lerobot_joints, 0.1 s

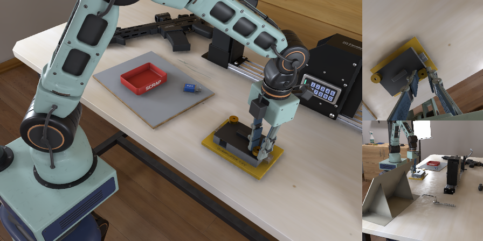R joints 48 23 6 101 -2 57 158, 380 -327 72, 0 1 -100, -33 -94 -1, 24. Torso joints 382. Base. Camera -205 -543 697, 57 46 -68, 65 -76 4
{"j1.pos": 48.1, "j2.pos": 22.7, "j3.pos": 6.0, "j4.pos": 100.8, "j5.pos": -2.2, "j6.pos": 57.0, "j7.pos": 158.0, "grip.pos": 17, "t1.pos": 382.4, "forward.pos": 0.0, "left.pos": 0.0, "turn_left.pos": 0.0}

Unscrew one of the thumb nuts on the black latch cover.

{"j1.pos": 48.5, "j2.pos": 22.8, "j3.pos": 6.5, "j4.pos": 100.7, "j5.pos": -2.5, "j6.pos": 57.1, "j7.pos": 155.1, "grip.pos": 0, "t1.pos": 382.4, "forward.pos": 0.0, "left.pos": 0.0, "turn_left.pos": 0.0}
